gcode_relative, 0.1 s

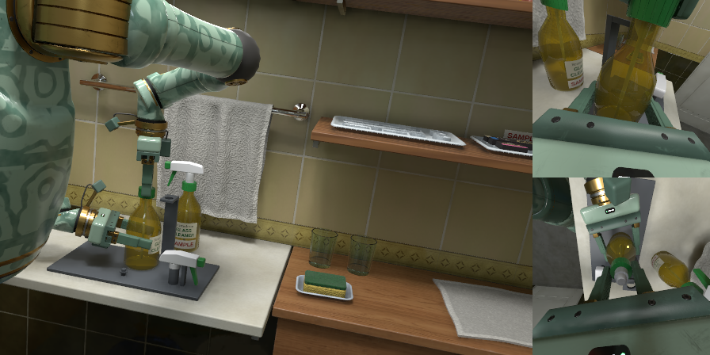R 456 -25 1041, 1 0 -100, 82 58 0, 35. L 461 -32 925, 56 -81 -19, -82 -57 1, 75. Base. Camera -447 -712 1369, 89 40 -24, 43 -89 13

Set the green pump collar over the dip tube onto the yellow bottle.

T1 G91 G1 X-0.9 Y-0.3 Z-0.1 A0.1 B-0.2 C-12.6 S30.5
T2 G91 G1 X0.0 Y0.0 Z0.0 A0.0 B0.0 C0.0 S70.0
